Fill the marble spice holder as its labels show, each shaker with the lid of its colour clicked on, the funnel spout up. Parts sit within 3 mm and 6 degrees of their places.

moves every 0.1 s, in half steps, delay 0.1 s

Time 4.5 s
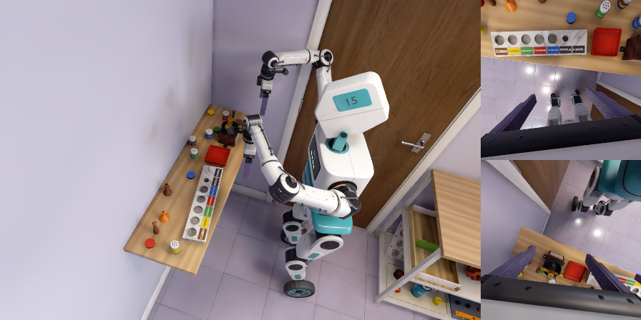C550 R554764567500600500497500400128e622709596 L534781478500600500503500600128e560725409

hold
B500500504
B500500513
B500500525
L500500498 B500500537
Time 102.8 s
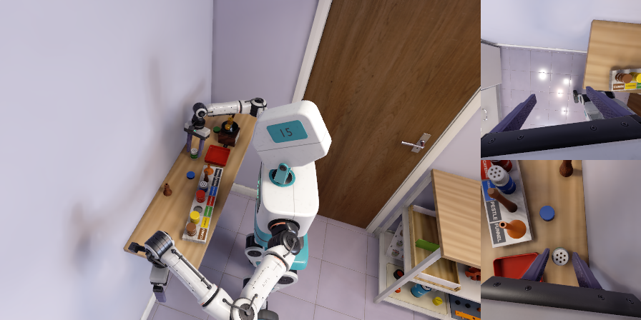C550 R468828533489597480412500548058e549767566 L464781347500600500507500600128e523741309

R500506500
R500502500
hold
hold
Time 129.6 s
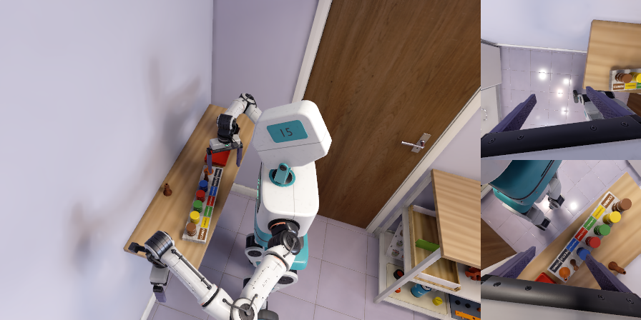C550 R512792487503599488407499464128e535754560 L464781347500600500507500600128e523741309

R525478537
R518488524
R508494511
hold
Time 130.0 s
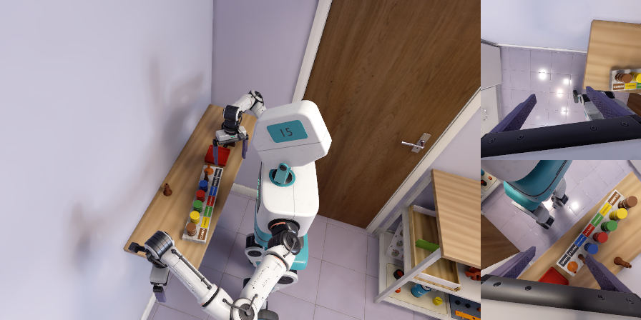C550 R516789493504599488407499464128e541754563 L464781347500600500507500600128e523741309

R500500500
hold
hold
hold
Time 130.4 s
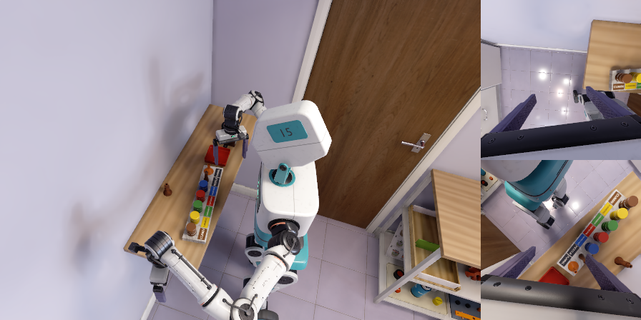C550 R516789493504599488407500464128e541754563 L464781347500600500507500600128e523741309

hold
hold
hold
hold
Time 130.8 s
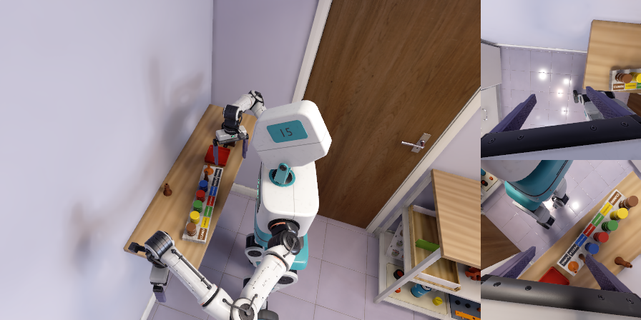C550 R516789493504599488407500464128e541754563 L464781347500600500507500600128e523741309

done
